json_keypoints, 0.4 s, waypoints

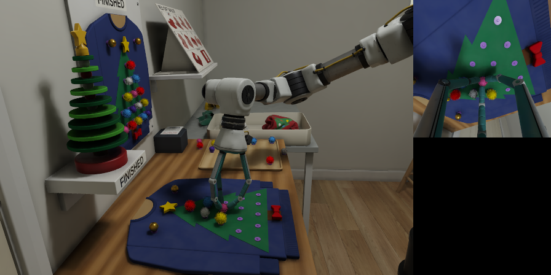R 558 38 858, 13 22 -97, -50 86 13, 15, tips 0 -12 198, 14 7 199, -13 7 198. Base. Camera 466 717 1281, 17 -93 -32, -98 -16 -6
{"arm": {"points": [542.5, 11.4, 973.9, 566.6, 22.6, 855.6, 549.0, 52.9, 860.1], "thumb": [0.0, -12.3, 198.3], "index": [13.5, 7.0, 198.5], "middle": [-13.0, 6.8, 197.9]}, "base": [0.0, 0.0, 0.000]}

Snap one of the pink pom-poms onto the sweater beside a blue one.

{"arm": {"points": [537.3, -2.3, 1000.8, 562.0, 8.4, 882.4, 543.5, 40.0, 887.1], "thumb": [0.0, -13.4, 198.3], "index": [13.6, 7.1, 198.5], "middle": [-13.6, 6.8, 198.4]}, "base": [-0.1, 0.1, 0.000]}
